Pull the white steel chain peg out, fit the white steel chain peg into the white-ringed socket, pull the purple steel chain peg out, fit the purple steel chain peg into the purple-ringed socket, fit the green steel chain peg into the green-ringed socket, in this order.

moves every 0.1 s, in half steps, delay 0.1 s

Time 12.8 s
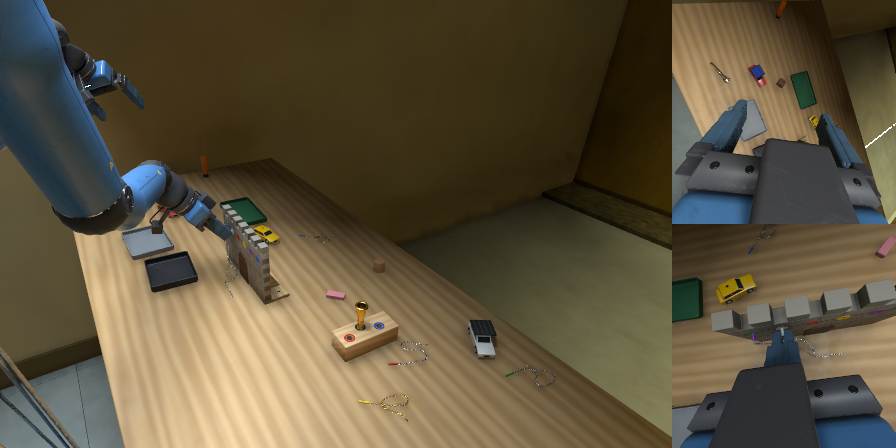C529 R435635483553578534554500416003e416566388 L370568518522577560595470502094e333567421

hold
R502500500502500498513
hold
hold
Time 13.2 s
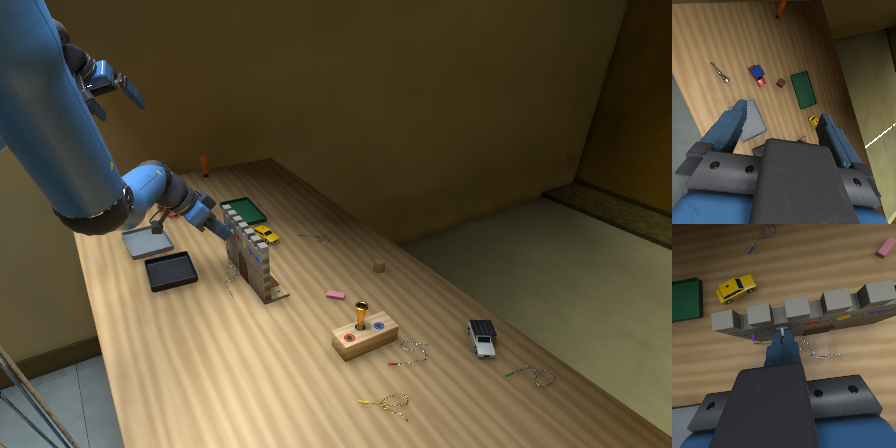C529 R435635483553578534554500416003e416566387 L370568518522577560595470502094e333567421

R502498500500500500500
hold
hold
hold
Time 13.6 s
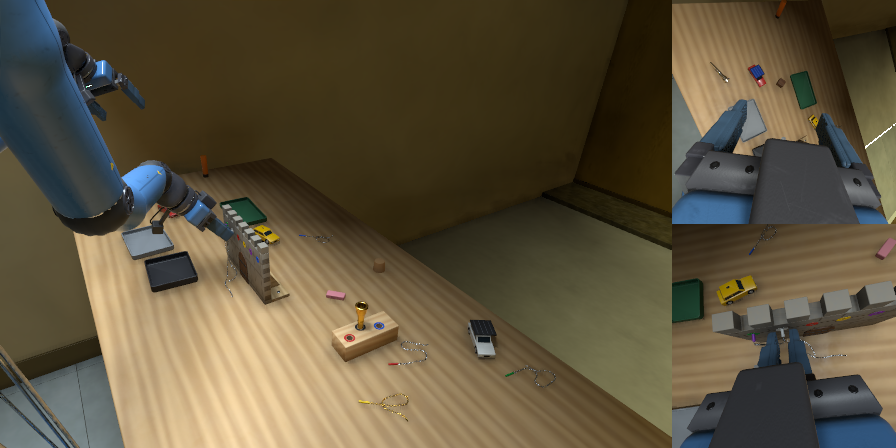C529 R436635483553578534554500416016e416566387 L370568518522577560595470502094e333567421

R500500500
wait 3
R487500491
R475500484
R459500489502500498500
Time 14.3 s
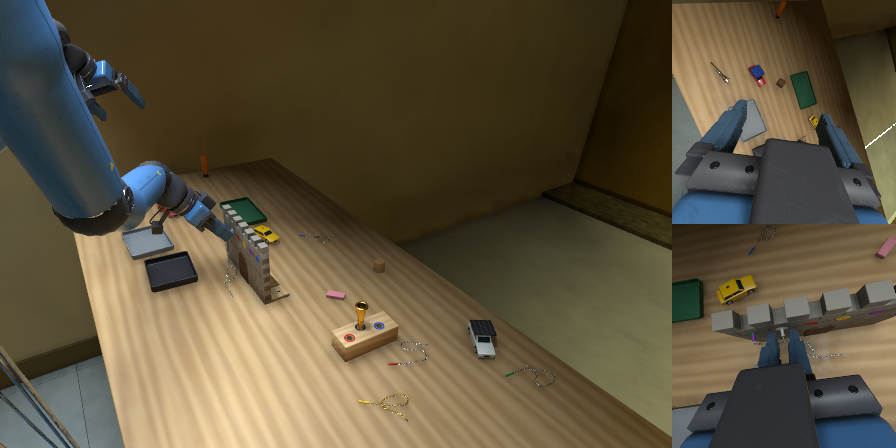C529 R435635483553578534554500416016e416566387 L370568518522577560596470502094e333567421

R452498500502500496500
R466500525501500494500
R488500549503500494500
R508500544 L500500502
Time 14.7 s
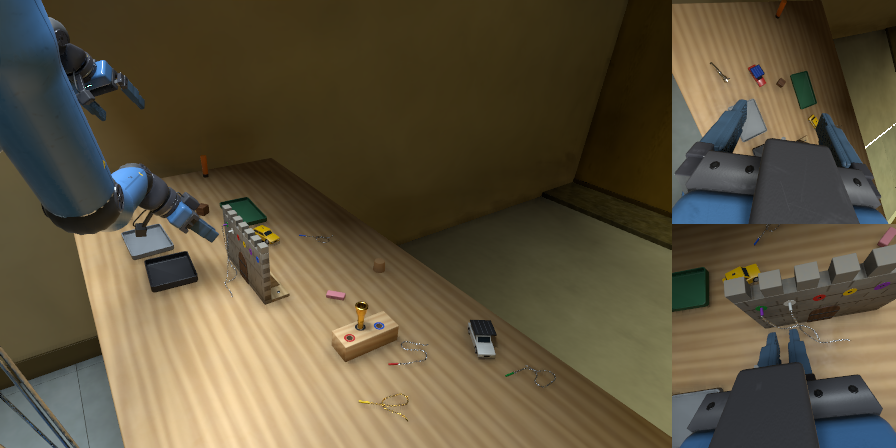C529 R426635483555575535554500416016e412565389 L370568518522577560595470502094e333567421

R520500526
R521500514
R517498509
R510498503
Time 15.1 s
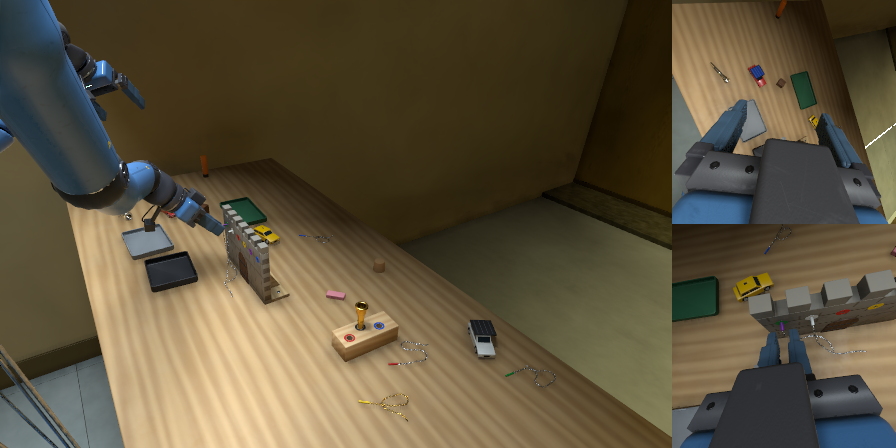C529 R429635491556574536554500416016e411560397 L370568519522577560595470502094e333567421

hold
hold
hold
R500500500500500500484
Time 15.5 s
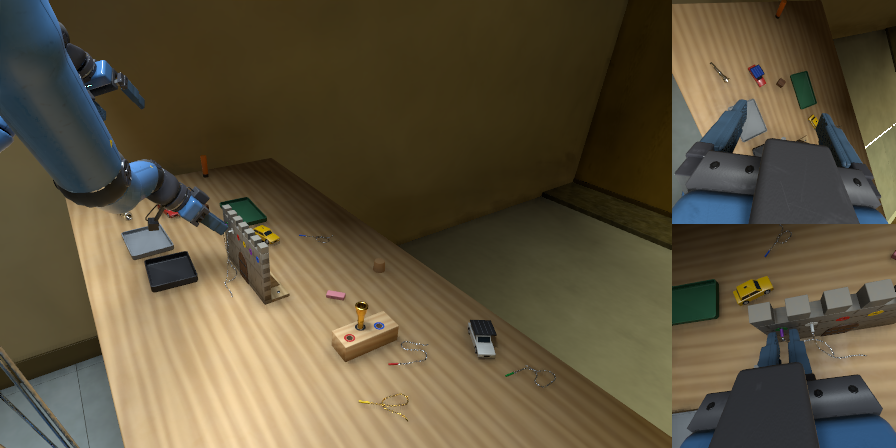C529 R431635491556574536554500416016e412560398 L370568518522577560595470502094e333567421

hold
hold
hold
hold
